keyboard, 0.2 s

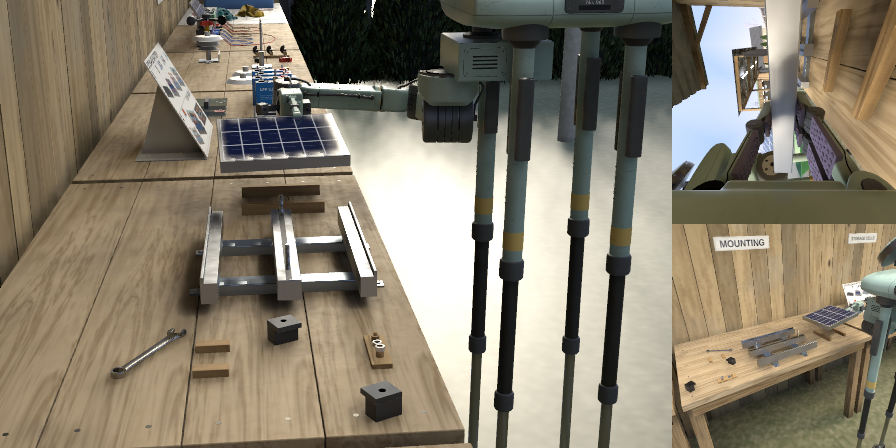R -96 439 2148, 15 10 -98, 0 100 10, 25. Base. Camera 599, 0 31 95, 100 1 0

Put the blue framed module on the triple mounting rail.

> x23
